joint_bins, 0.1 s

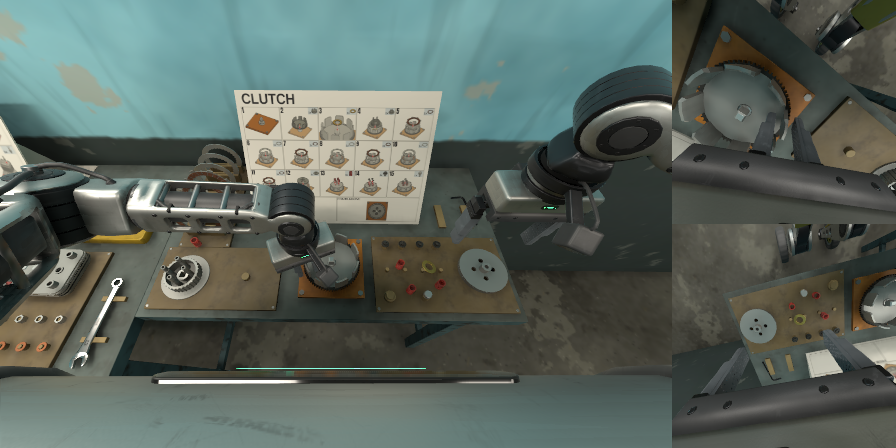R joints 79 72 -84 136 85 -89 64, 305 -251 189, 0 0 -100, 2 100 0, 104. L joints 61 28 -95 114 59 -84 110, 313 60 38, 0 0 -100, -37 93 0, 24. Torso joints 476. Base. Head 0 57. Camera 110 0 527, 54 0 -84, 0 -100 0

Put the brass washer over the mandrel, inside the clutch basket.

124 127 128 125 127 131 149 174 130 129 130 130 130 126 128 55 128 128 128 128 128 128
